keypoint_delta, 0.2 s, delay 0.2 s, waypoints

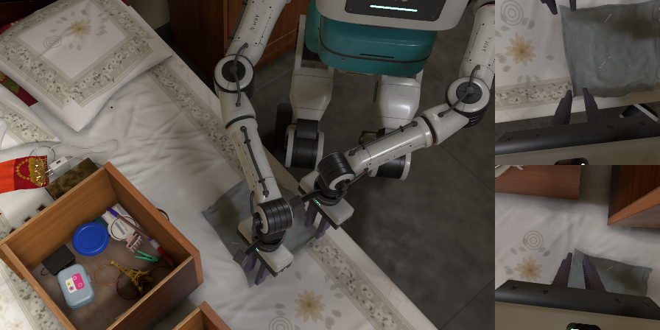R 44 1214 446, -11 99 -8, -63 0 78, 27. L 191 1215 564, -4 100 -3, -62 0 79, 27. Camera 1256, 2 85 52, 100 -2 0

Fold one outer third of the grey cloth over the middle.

R498531498493498492492498492 L498530495496501497496500497
